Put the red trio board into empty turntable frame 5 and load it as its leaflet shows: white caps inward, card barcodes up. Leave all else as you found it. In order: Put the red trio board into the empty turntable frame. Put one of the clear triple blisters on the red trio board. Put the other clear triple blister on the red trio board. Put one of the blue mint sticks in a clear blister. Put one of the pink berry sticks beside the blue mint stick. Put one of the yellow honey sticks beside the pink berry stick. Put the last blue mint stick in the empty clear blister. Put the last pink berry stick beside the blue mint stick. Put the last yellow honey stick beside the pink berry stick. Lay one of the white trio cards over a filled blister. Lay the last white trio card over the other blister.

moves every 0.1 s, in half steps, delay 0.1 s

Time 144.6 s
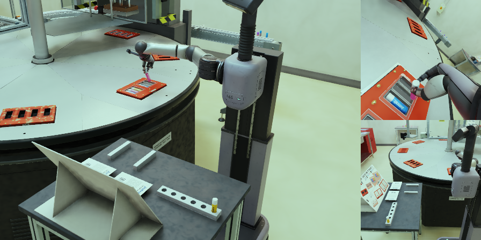C528 R449698767487599508552500585006t513526604i513552606m506538553r492536547e517655726

R486552505
R480540510
R475530514
R473528512
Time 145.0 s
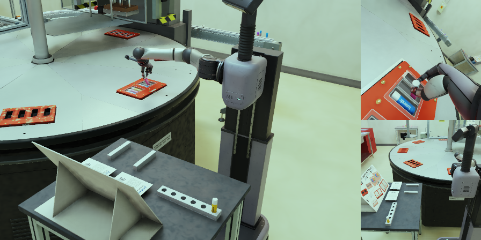C528 R447706769489599507552500585006t513526604i513552606m506538553r492536547e513658725

R481528508
R490526503
R504522495
R510516493
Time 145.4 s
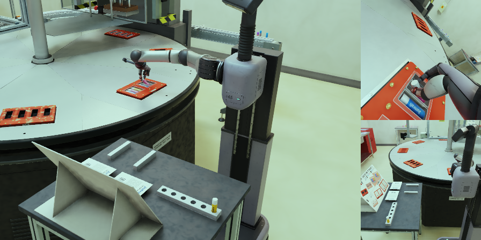C528 R444711770489599507552500585006t513526604i513551606m506538553r492536547e509659723

R512508491
hold
hold
hold
